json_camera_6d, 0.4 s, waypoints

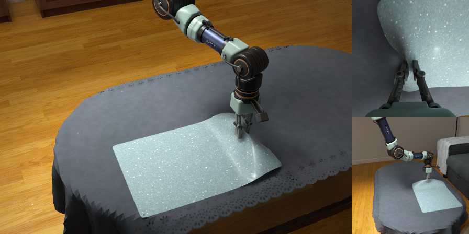R 195 44 1187, 1 79 61, -93 23 -29, 11. Base. Camera 819, -2 -79 -61
{"arm": {"position": [0.195, 0.044, 1.187], "rotation": [0.373, 0.564, -0.737, -0.928, 0.235, -0.290], "gripper": 0.011}, "base": [0.000, 0.000, 0.000]}

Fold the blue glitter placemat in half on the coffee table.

{"arm": {"position": [0.187, 0.036, 1.177], "rotation": [0.373, 0.564, -0.736, -0.928, 0.234, -0.291], "gripper": 0.006}, "base": [0.000, 0.000, 0.000]}
